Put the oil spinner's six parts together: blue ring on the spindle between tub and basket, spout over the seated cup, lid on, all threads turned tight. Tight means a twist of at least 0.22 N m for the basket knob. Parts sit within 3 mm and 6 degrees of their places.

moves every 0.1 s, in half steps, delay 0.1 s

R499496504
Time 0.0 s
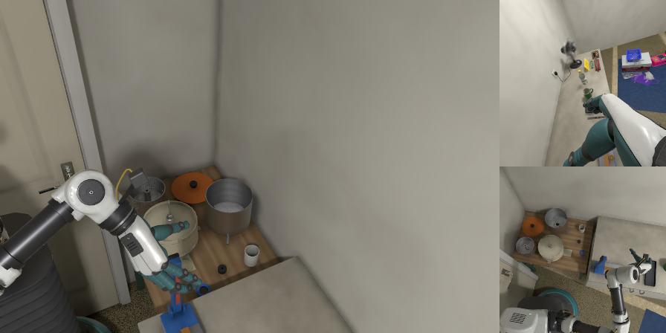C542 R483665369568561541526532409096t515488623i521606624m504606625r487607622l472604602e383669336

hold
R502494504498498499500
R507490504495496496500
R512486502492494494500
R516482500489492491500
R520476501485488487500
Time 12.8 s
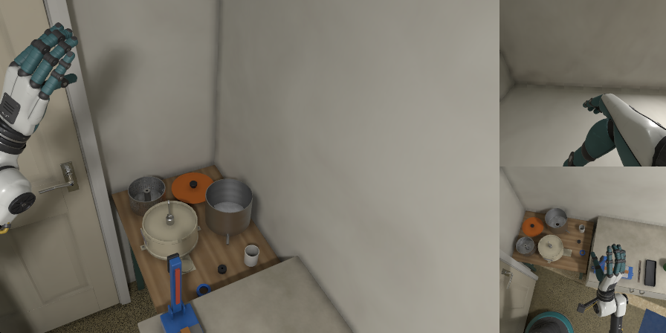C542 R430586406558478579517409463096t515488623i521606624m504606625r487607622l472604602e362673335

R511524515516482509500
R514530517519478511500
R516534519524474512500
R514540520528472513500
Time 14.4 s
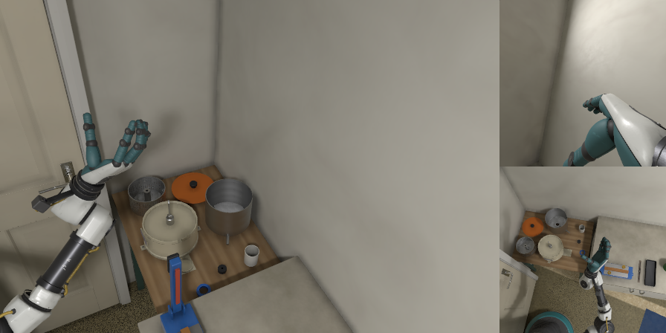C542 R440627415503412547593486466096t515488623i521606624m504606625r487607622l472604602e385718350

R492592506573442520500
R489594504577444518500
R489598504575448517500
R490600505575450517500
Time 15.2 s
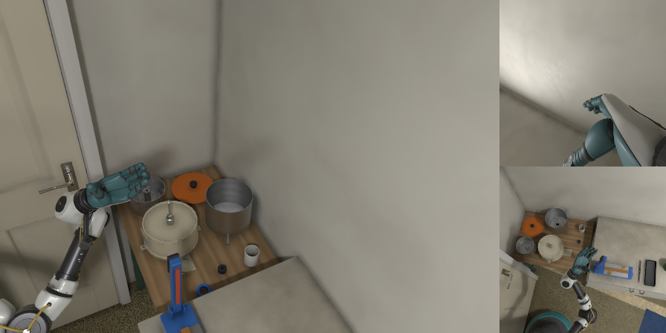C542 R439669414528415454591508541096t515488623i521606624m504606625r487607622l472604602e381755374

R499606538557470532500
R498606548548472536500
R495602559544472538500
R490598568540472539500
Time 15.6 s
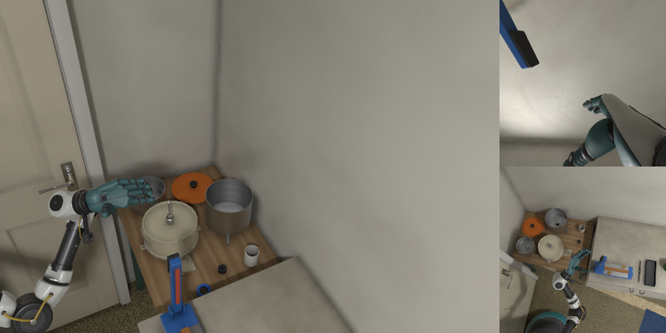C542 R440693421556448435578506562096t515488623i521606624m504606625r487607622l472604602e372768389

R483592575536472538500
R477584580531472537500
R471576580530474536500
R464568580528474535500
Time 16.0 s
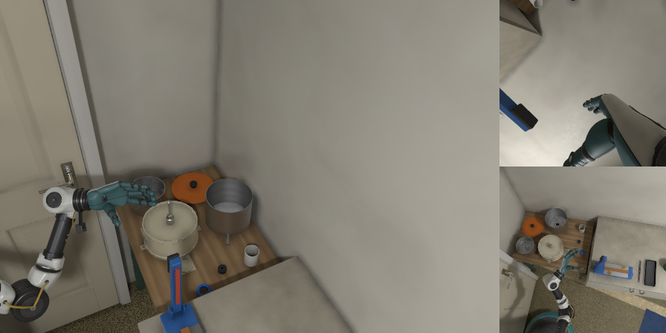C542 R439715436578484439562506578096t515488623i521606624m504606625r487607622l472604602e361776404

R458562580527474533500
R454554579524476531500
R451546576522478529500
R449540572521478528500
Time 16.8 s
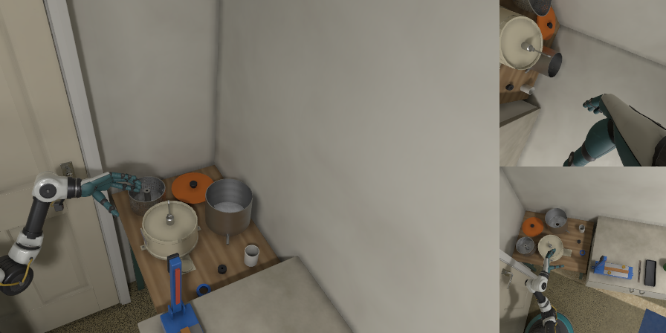C542 R423737467589533468535499594096t515488623i521606624m504606625r487607622l472604602e340780425

R461510540511488515500
R467508532508490512500
R474504525508492509500
R480502517505494507500
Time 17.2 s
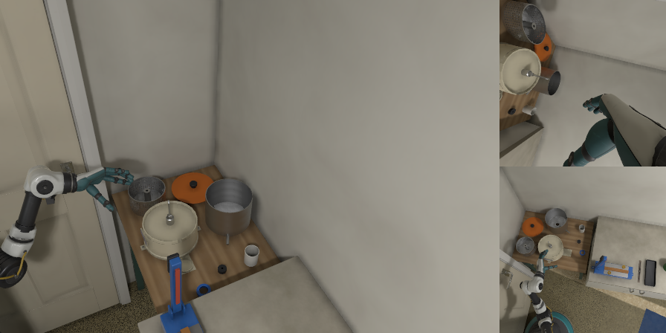C542 R414742477586546480525494597096t515488623i521606624m504606625r487607622l472604602e334779430

R487500510503496503500
R492498504502498501500
hold
hold
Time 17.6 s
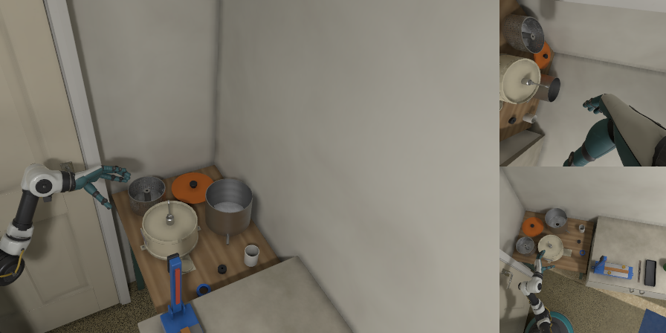C542 R412743480585549484523492597096t515488623i521606624m504606625r487607622l472604602e332779431

hold
hold
hold
R495494496
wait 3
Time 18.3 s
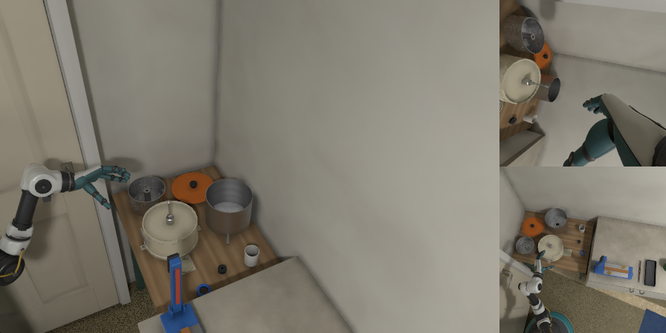C542 R412742480585550484523492597096t515488623i521606624m504606625r487607622l472604602e332779431

B501499500
B505497500
R498498499 B511492500
B518487500
B525482500
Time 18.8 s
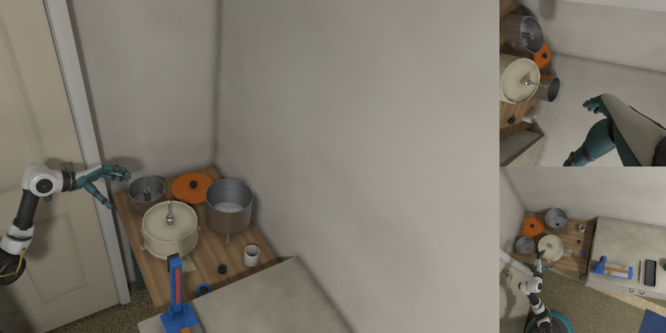C542 R413742480586549484523492597096t515488623i521606624m504606625r487607622l472604602e334779432

B532477500
B537473500
B541471500
B543470500
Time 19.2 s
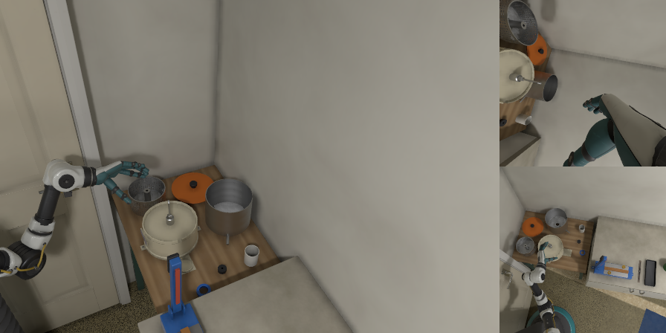C542 R428742487585549484523492597096t515488623i521606624m504606625r487607622l472604602e349779438

B545468500
B547466500
B547466500
B545468500
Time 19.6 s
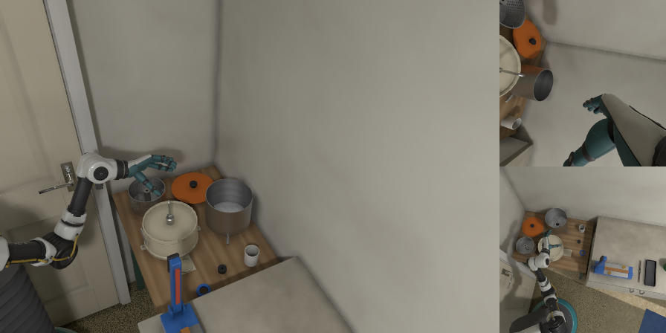C542 R450742498585550484523492597096t515488623i521606624m504606625r487607622l472604602e370779449

B542470500
B538473500
B534476500
B529479500
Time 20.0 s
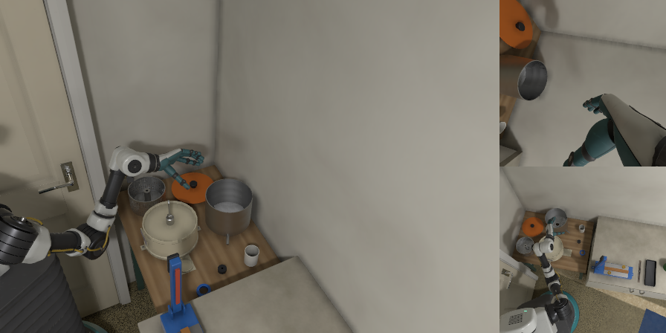C542 R472743508585550484523492597096t515488623i521606624m504606625r487607622l472604602e391779459

B522484500
B516489500
B509494500
hold
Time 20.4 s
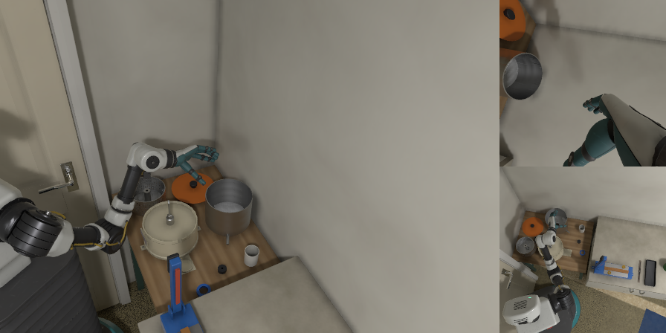C542 R483743513585550484523492597096t515488623i521606624m504606625r487607622l472604602e402779464

hold
hold
hold
hold
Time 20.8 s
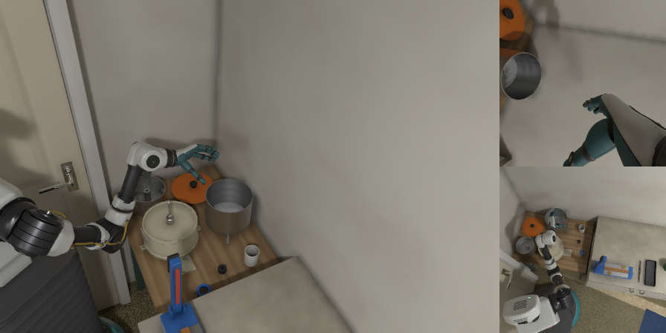C542 R482742513585549484523492597096t515488623i521606624m504606625r487607622l472604602e403779464

hold
hold
hold
hold
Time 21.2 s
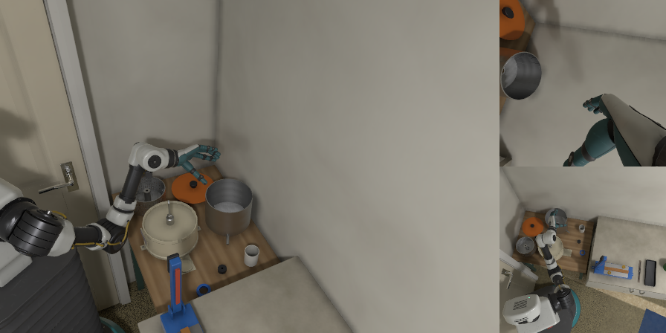C542 R483743513585550484523492597096t515488623i521606624m504606625r487607622l472604602e403779464

hold
R504506498503504503500t500504501i500496501m500495500r500495500l500497502
R511516496509508505500t500512501i500488501m500488500r500488500l500491505
R522534493518512510500i500486501m500488500r500488500
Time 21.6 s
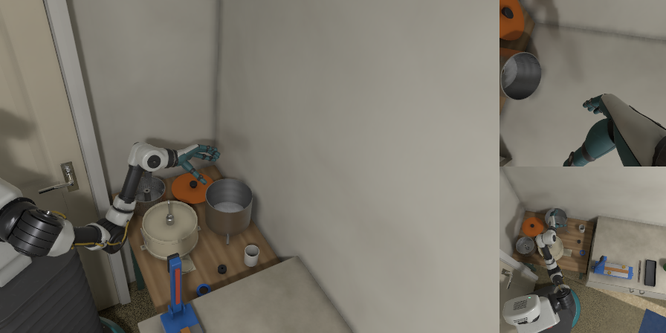C542 R483743513585550484523492597096t515489623i521604625m504605625r488605622l472604603e404779464

R532548490525518516500t500502500i500498500m500501500r500495500l500495502
R543562487533524520500t500513501i500495501m500497500r500496500l501496502
R549572486536526523500t500504500i500497500m500495500r500497500l500499501
R550576485539528522500i500498500m500495500l500498501
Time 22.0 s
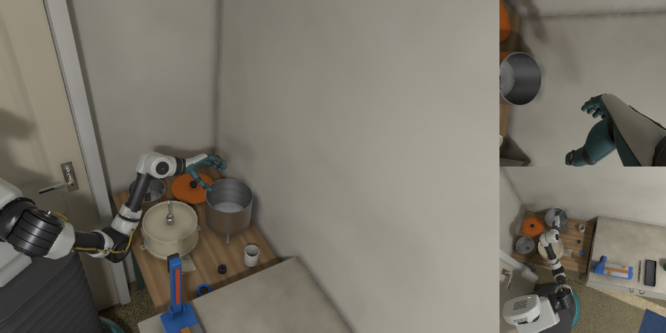C542 R490753511577562483537479591081t515500625i521594626m504597625r488594622l472595607e409782456

R548576483540528524500t500503500i500500499
R547576482540528524500t501522499i500491500m500494500
R547574482540526524500t500505500i500499500m500498500
R547574482540526524500t500492500i500502500
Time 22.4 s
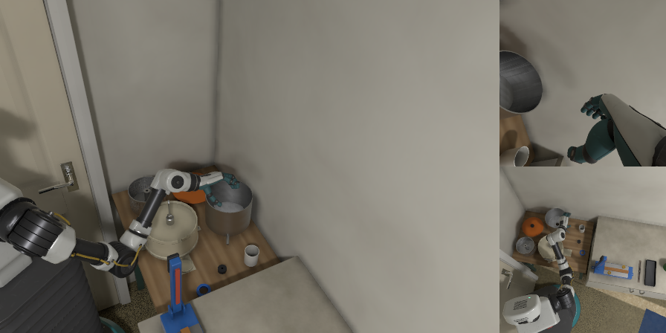C542 R500770508562577488558464573064t515511625i521588626m504591625r488592622l472593608e416785444

R544572479540526524500t499486500m500502500
R543572477540528524500
R542572475543528523500
R542570475543526523500i500501500
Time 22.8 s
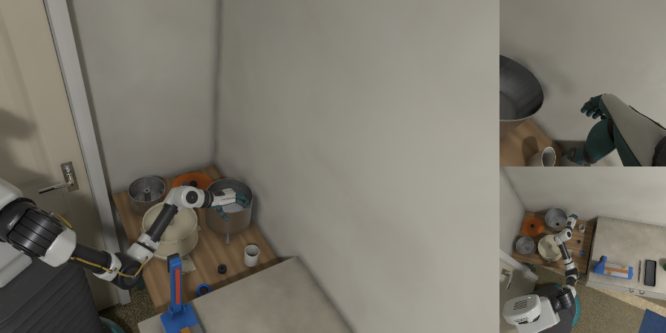C542 R510787504547588501576458550071t515504625i521590626m504590625r488592622l472593608e421785435

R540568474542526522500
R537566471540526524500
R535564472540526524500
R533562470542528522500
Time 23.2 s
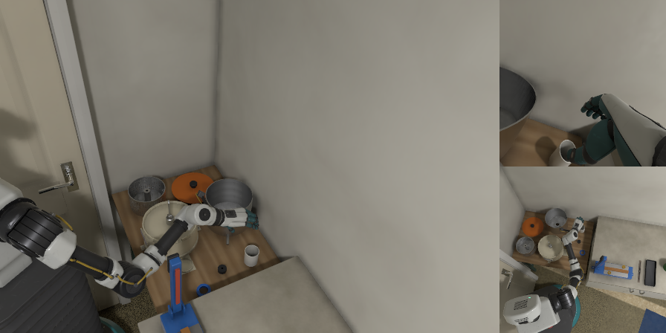C542 R518802500534592521590462522073t515503625i521591626m504591625r488592622l472593608e425784427

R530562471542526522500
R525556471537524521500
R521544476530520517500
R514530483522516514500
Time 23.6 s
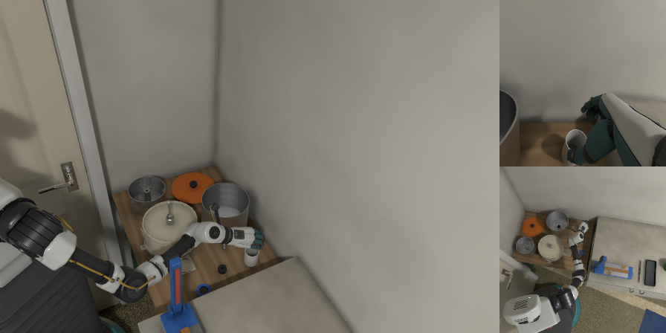C542 R524815495525588541597474496073t515503625i521591626m504591625r488592622l472593608e427783423

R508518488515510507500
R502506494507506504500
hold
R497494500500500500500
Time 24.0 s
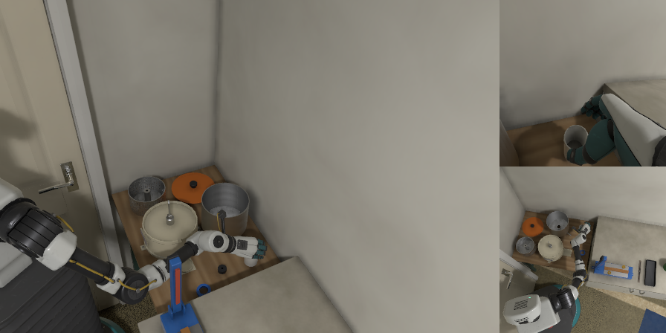C542 R527820492523584549597482485073t515503625i521591626m504591625r488592622l472593608e428783422

hold
hold
R499504502
R500512503
R500522506
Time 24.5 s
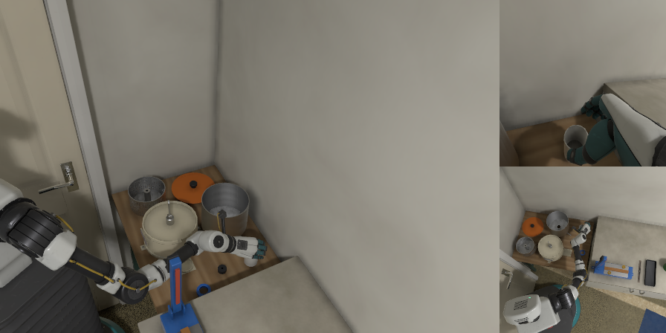C542 R527821493523584549597482485073t515503625i521591626m504591625r488592622l472593608e428783422

R501530508
R502536510
R502538510
R504530508
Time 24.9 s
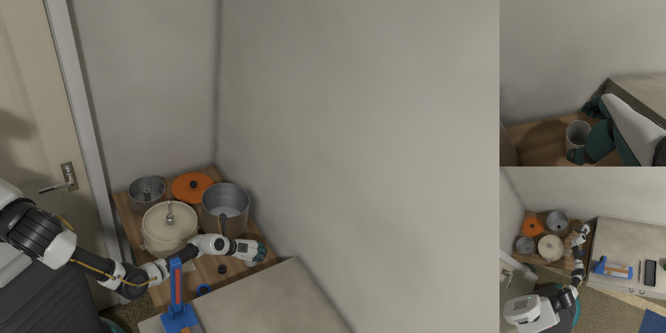C542 R528827494523584549597483485073t515503625i521591626m504591625r488592622l472593608e428783427

R500522506
R497510503
R497504500
hold
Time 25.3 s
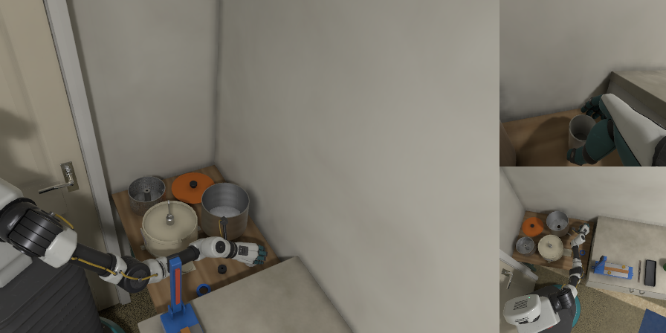C542 R528833496523584549597483485073t515503625i521591626m504591625r488592622l472593608e428782431

hold
R497496500
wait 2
Rt500510500i500490500m500488500r500488500l500488501
hold
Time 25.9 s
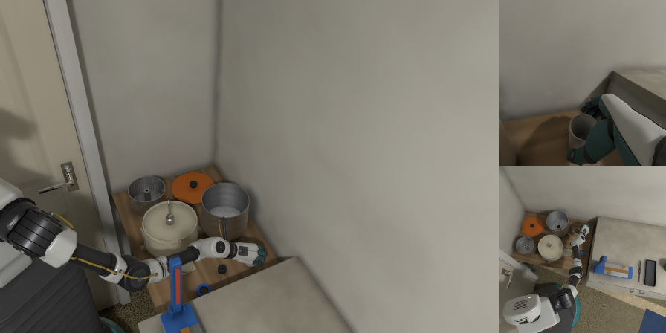C542 R528834496523584549597482485072t515503625i521590626m504590625r488591622l472592608e428782432

Rt500510500i500490500m500488500r500488500l500489500
Rt500508500r500495500
Rt500497500i500495500m500500499r500496500
Rt500501499i500498499m500498499r500496500l500497500
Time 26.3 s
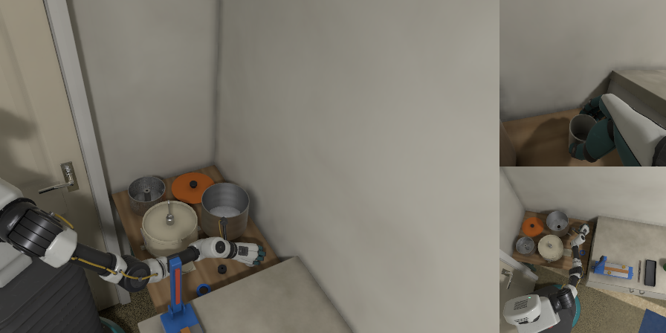C542 R528834496523584549597482485052t515512625i521579626m504579626r488577622l472578609e428782432

Rt500507499i500497499m500497499
Rt501515498i500496499m500496499
R497490500i500495500
R496482499t500515498i500492499m500493499r500497500l500498500
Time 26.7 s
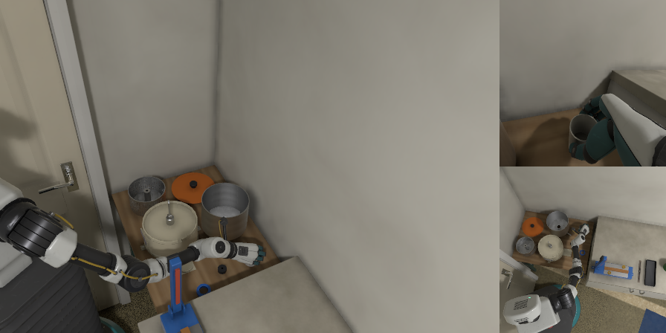C542 R528834496523584549597483485051t515513624i521578625m504579625r488574622l472576609e428782432

R489472501500498497500m500492499r500497499l500497500
R475462502498496499500
R455456504499494502500
R432454506499492502500
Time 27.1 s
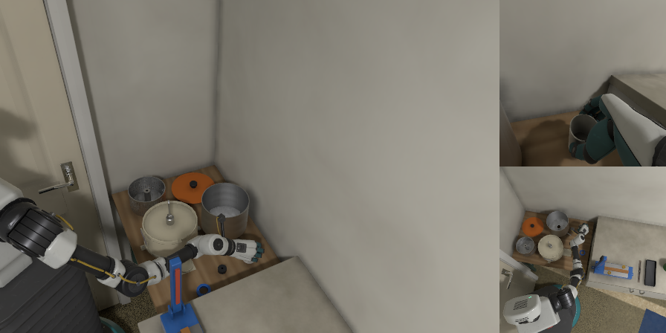C542 R525828496522584549597482487050t515513624i521577625m504578625r487573621l472573609e427783428

R414460506499488502500
R398466506500486500500
R393476499500484500500
R393486490500482500500
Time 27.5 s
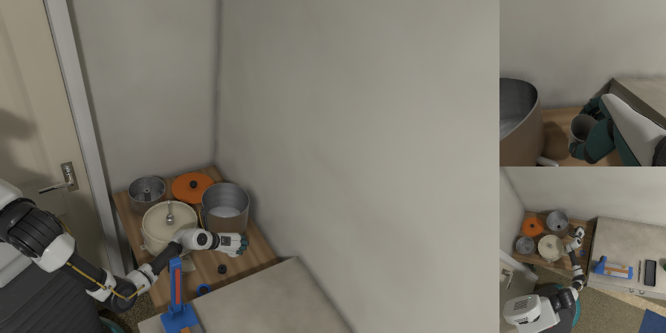C542 R507821497518585550598482495050t515513624i521577625m504578625r487573621l472573609e420789418

R395492479502480501500
R398498469502478501500
R400502463502476501500
R402504461500474500500
